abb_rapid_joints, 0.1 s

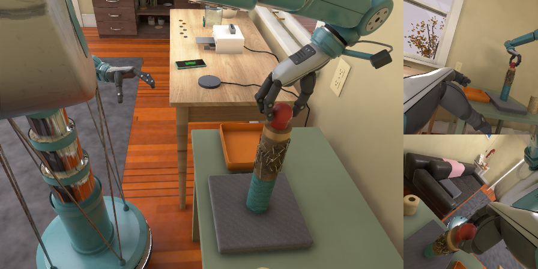R joints 88 44 -106 47 -66 109 20, 436 -428 342, 0 1 -100, -95 30 0, 37, tips 15 20 124, 22 72 126, 4 71 125. L joints -7 32 -45 81 -5 36 78, 274 66 156, 5 -93 -36, -93 9 -36, 96, tips 15 12 123, 21 -106 124, 4 -106 125. Torso joints 454. Base. Camera 57 -758 674, 39 66 -64, 88 -48 4
T_ROB_R: MoveAbsJ [88.0,43.7,-106.3,47.1,-65.9,108.8,19.9], vmax, fine, tool0;
T_ROB_R: g_MoveTo 36.8;
T_ROB_R: Set_thumb [15.3,19.8,124.3];
T_ROB_R: Set_index [21.6,72.0,125.6];
T_ROB_R: Set_middle [3.9,71.2,125.1];
T_ROB_L: MoveAbsJ [-7.3,32.2,-44.7,80.8,-4.6,35.9,78.0], vmax, fine, tool0;
T_ROB_L: g_MoveTo 96.0;
T_ROB_L: Set_thumb [15.1,11.9,123.1];
T_ROB_L: Set_index [21.2,-105.6,124.3];
T_ROB_L: Set_middle [4.1,-106.1,125.3];
Set_torso [454.5];
Set_base [0.0,0.0,0.0];

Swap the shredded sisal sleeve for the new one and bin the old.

T_ROB_R: MoveAbsJ [91.1,43.2,-110.5,57.4,-76.2,108.5,4.1], vmax, fine, tool0;
T_ROB_R: g_MoveTo 22.1;
T_ROB_R: Set_thumb [15.3,39.8,120.3];
T_ROB_R: Set_index [20.2,57.9,122.6];
T_ROB_R: Set_middle [4.1,66.1,124.0];
T_ROB_L: MoveAbsJ [-7.2,32.2,-44.8,80.6,-4.6,36.1,78.0], vmax, fine, tool0;
Set_base [0.0,0.1,0.0];
